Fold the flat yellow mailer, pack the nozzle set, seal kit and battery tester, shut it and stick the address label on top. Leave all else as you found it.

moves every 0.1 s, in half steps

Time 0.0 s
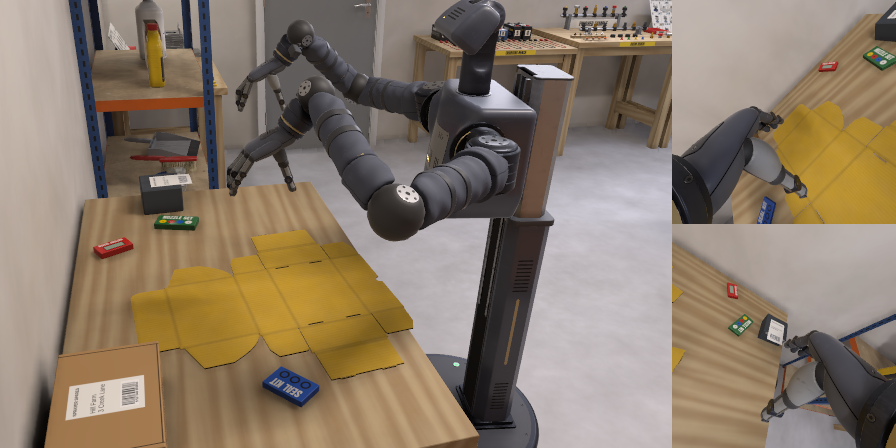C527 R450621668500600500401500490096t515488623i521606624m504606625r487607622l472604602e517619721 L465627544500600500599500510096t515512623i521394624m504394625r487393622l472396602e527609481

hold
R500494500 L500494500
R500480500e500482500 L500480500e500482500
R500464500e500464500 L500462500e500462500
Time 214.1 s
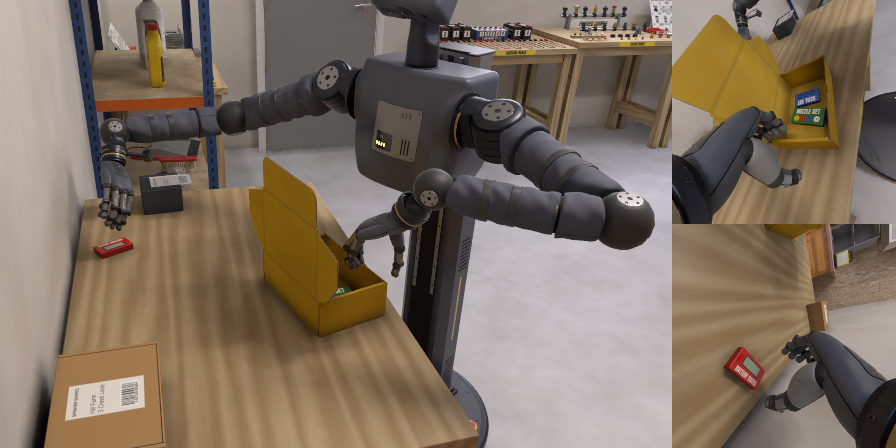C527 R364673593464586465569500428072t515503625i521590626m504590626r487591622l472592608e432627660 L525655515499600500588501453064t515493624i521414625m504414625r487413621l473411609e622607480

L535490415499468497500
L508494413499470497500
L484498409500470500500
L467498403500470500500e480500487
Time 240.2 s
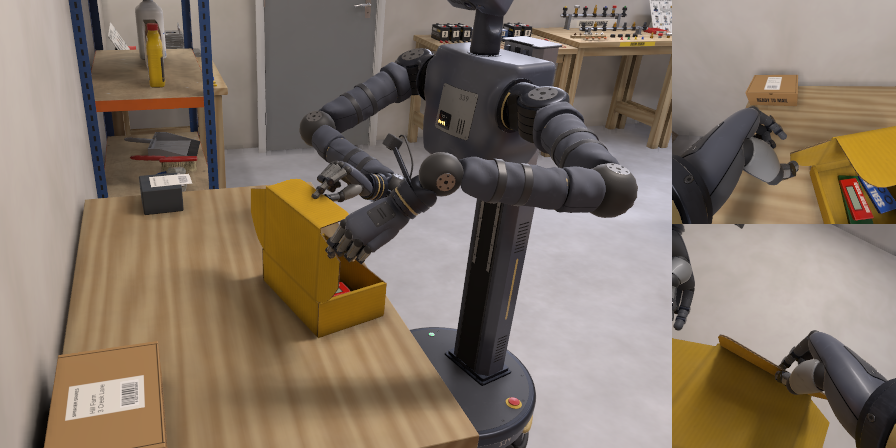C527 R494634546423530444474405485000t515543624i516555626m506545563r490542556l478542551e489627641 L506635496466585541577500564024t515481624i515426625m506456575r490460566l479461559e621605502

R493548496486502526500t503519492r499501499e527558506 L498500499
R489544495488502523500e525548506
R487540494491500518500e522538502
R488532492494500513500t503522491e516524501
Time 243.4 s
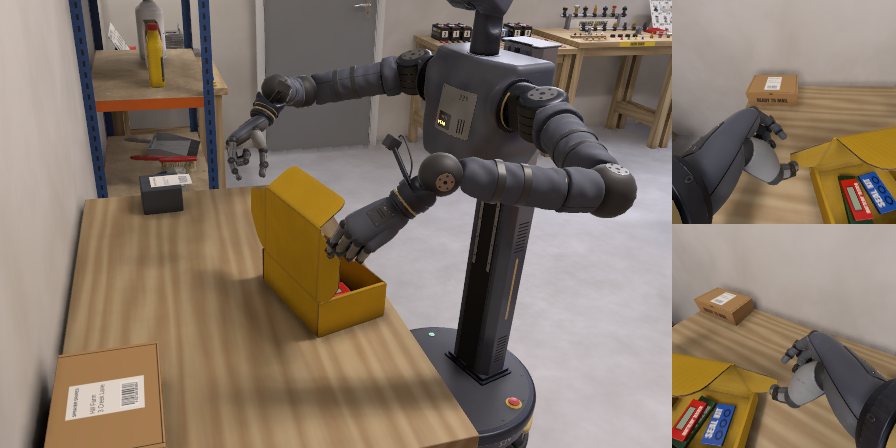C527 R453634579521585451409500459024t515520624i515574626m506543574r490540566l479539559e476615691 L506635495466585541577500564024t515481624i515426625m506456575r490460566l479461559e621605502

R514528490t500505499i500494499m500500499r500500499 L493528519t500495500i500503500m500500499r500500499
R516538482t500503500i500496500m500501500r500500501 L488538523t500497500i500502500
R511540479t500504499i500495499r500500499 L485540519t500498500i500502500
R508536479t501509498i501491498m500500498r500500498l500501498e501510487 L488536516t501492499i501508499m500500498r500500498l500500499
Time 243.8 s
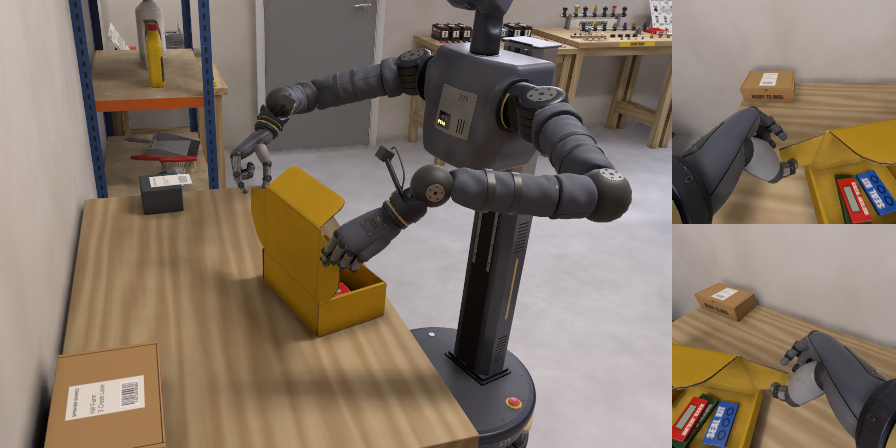C527 R456642576522585452409500459017t515524624i515569625m506544574r490540566l479539559e477619689 L503643500466585541577500564019t515477624i515429625m506457574r490460566l479461559e619607502

R507526485t500503500i500497500m500500501r500500501l500501500 L491528514t500496500i500503500m500500501r500500501l500500501
R504512493t500502500i500497500m500500501r500500501 L495512508i500503500m500500501r500500501l500500501
Rt500508498i501492498m500500499r500500499l501500499 Lt500498500i500502500m500500501r500500501l500500501
R500500500t500499500i500499500m500500501r500500501l501500501 L500500500t501489497i501511497m500500497r500500497l500500498
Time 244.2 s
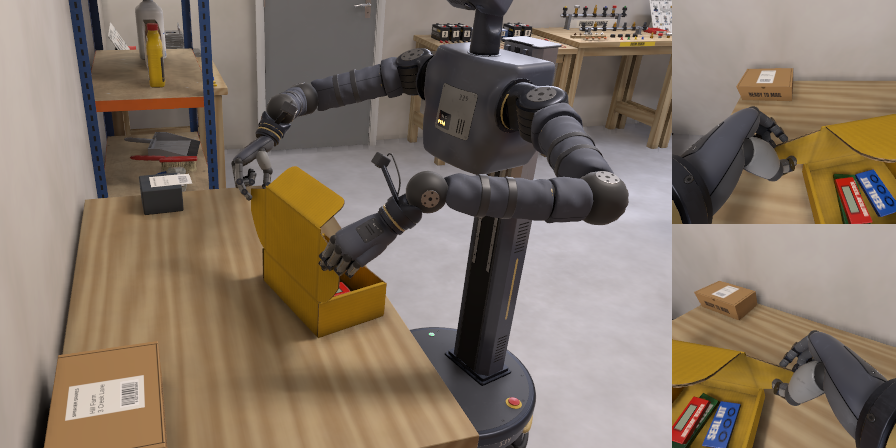C527 R457645574521585451409500459006t515531623i516561624m507543573r490540565l479539558e477620687 L502645501466585541577500564012t516472624i516434625m506457574r490460566l479461560e618609502

Rt500505499i500495499m500500498r500500498l500500499 Lt499497500i499503500m500500501r500500499l500500499
Rt500498502i499502502m500500502r500500501l500500501 Lt499499501i499501501m500500501r500500501l501500500
Lt499502502r500500502l500500501
Rt500500501i500500501 Lt500499501i500502501r500500501
Rt499504500i500496500 Lt500496500i500504500
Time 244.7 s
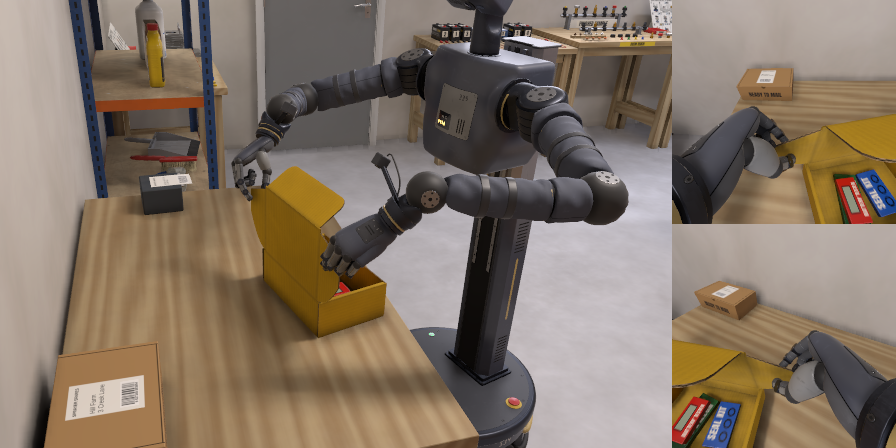C527 R457645574522585451409500459008t515530624i515562625m507543574r490540566l479539559e477620687 L502645501466585541577500564007t515469624i515437625m506457574r490460566l479461559e618609502

Rt500505500 Lt500495500i501505500
Ri501496500 Lt500495500i501505500
Rt500503500i500496500 Lt500495500i501505500
Rt500503500i501496500 Lt500495500i500505500
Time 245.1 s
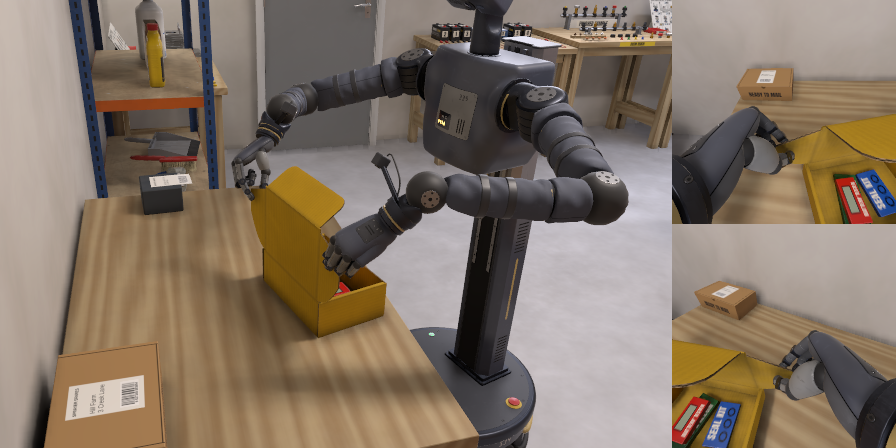C527 R457645574522585451409500459001t515535624i516558625m507543575r490540566l479539559e477620687 L502645501466585541577500564000t515464624i516442626m506457574r490460566l478461559e618609502

Rt500503500i500496500 Lt500495500i500505500
Rt500504500i501495500 Lt500495500i501505500
Rt500504500 Lt500495498i501506498
Rt500504500i500499500 Lt501488495i502513494m500500497r500500497l501499498
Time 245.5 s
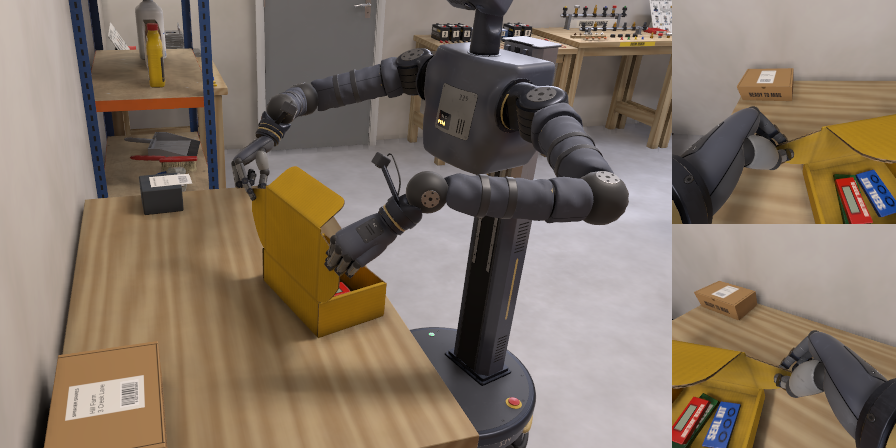C527 R457645574521585451409500459000t515538624i516554626m507543575r490540566l479539559e477620687 L502645501466585541577500564000t515460625i516445626m506457574r490460566l478461559e618609502

Rt500504499i500494498m500500499 Lt502481491i503519490
Rt501511496i502487495m500500497r500500498l500500498 Lm500500497r500500497l501499497
Rt502517492i504480491r500500497 Lt502481492i503518492m500500497r500500497
R502500501500502500500t502518492i504480491m500500497l501500497 L502498501500498500500i501519492m500500497r500500497l500500498
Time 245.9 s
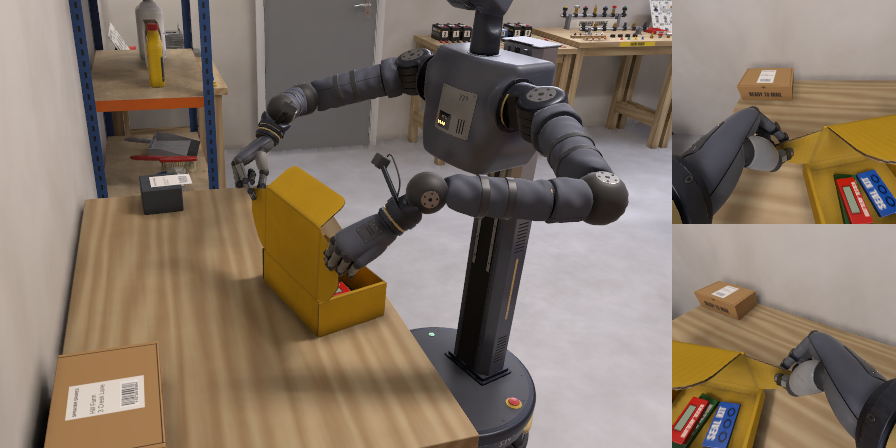C527 R457645574521585451409500459000t515539624i517552625m507543572r490540564l478539558e477620687 L502646501466585541577500564000t516459624i520447625m506457571r490460563l479460557e618609502

R507500504498516499500t503519492i504480491m500500497r500500497 L507498504501484503500m500500497r500500497l500500498
R512500508497530498500m500500497r500500497l501501498 L512500508502470504500t503482493m500500497r500500497l500500498
R518500509496536500500m500500497l500500498 L517500511502464504500
R519500507496538500500m500500497r500500497l500500498 L516500512503462502500m500500497r500499497l500499498
